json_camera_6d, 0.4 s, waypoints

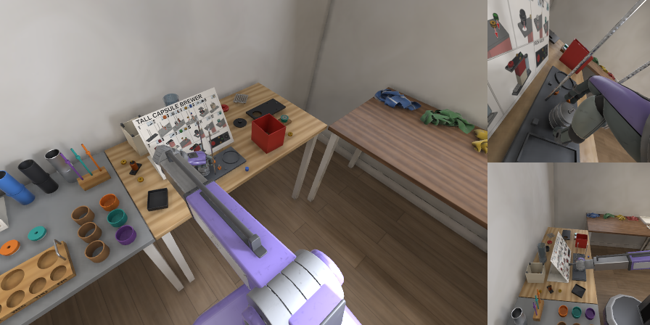R -189 19 1099, 19 56 80, 85 -51 16, 59, tips 15 8 122, 24 81 123, 6 82 123, -8 29 68, -17 30 59. Base. Camera 894, 0 -66 -75
{"arm": {"position": [-0.189, 0.019, 1.099], "rotation": [-0.496, -0.653, 0.572, 0.847, -0.507, 0.156], "gripper": 0.059, "thumb": [0.015, 0.008, 0.122], "index": [0.024, 0.081, 0.123], "middle": [0.006, 0.082, 0.123], "ring": [-0.008, 0.029, 0.068], "little": [-0.017, 0.030, 0.059]}, "base": [0.000, 0.000, 0.000]}

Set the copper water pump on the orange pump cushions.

{"arm": {"position": [-0.214, -0.030, 1.046], "rotation": [-0.579, -0.612, 0.539, 0.796, -0.568, 0.210], "gripper": 0.060, "thumb": [0.015, 0.010, 0.122], "index": [0.024, 0.085, 0.123], "middle": [0.006, 0.084, 0.123], "ring": [-0.008, 0.030, 0.074], "little": [-0.018, 0.031, 0.069]}, "base": [0.000, 0.000, 0.000]}
